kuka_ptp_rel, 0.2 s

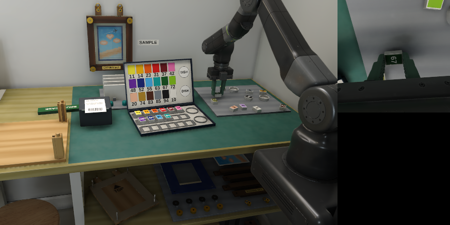R joints -7 65 57 0 58 7, 712 14 837, 0 0 -100, 0 -100 0, 33. Torso joints 487. Base. Camera -512 598 1382, 86 -25 -45, -25 -97 5

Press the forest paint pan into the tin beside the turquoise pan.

PTP_REL {A1 -0.99, A2 -3.43, A3 1.51, A4 0.01, A5 1.96, A6 -2.87}
GRIP(1.5)
